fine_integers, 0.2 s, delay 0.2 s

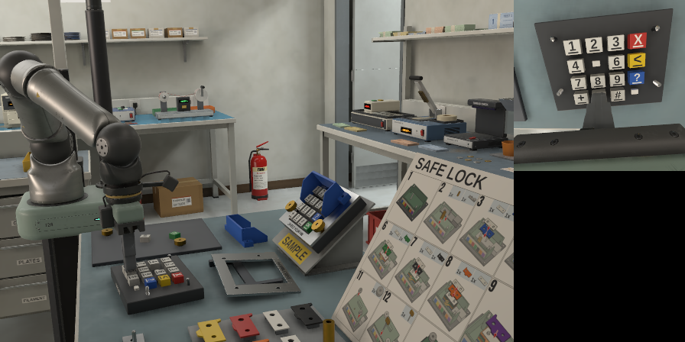R 659 159 55, 1 0 -100, 99 11 1, 0. Base. Camera 1634 119 428, -94 28 -21, 29 96 -3
65851,15854,5454,20963,23349,149,0,0,0,0

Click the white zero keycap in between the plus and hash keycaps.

65852,15858,4698,20955,23352,154,0,0,15,0
